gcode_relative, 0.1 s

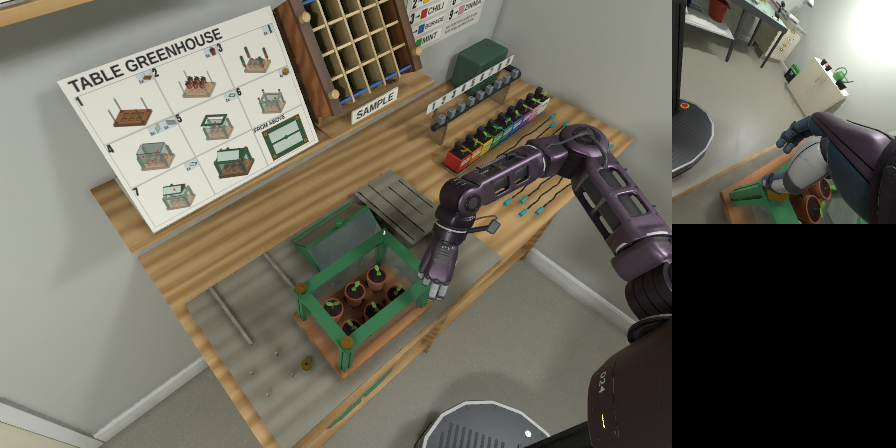R 404 -159 174, 0 0 -100, 0 100 0, 37, tips 15 12 105, 20 61 105, 6 61 105, -8 33 51, -16 29 50. Base. Camera 470 301 926, 20 -57 -80, -94 -35 2

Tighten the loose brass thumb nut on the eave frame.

G91 G1 X5.9 Y1.6 Z0.8 A0.0 B0.0 C0.0 S31.0
